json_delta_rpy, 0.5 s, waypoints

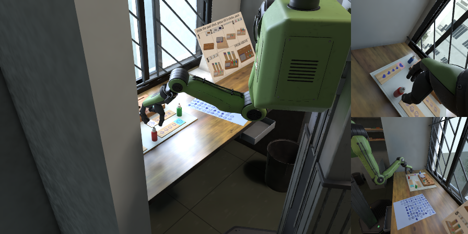R 469 -231 850, 0 0 -100, 96 -27 0, 44, tips 15 17 124, 24 76 126, 7 76 125, -10 40 66. Base. Camera 215 738 1552, 14 -81 -57, -99 -16 -2

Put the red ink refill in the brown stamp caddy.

{"arm": {"position": {"x": 0.2, "y": -0.2, "z": -52.2}, "rotation": {"roll": 0.2, "pitch": 0.3, "yaw": 1.7}, "thumb": {"thumb_x": 0.1, "thumb_y": -0.1, "thumb_z": 0.0}, "index": {"index_x": 0.0, "index_y": 0.4, "index_z": -0.3}, "middle": {"middle_x": 0.0, "middle_y": 0.1, "middle_z": 0.0}, "ring": {"ring_x": 0.0, "ring_y": 0.0, "ring_z": 0.1}}}
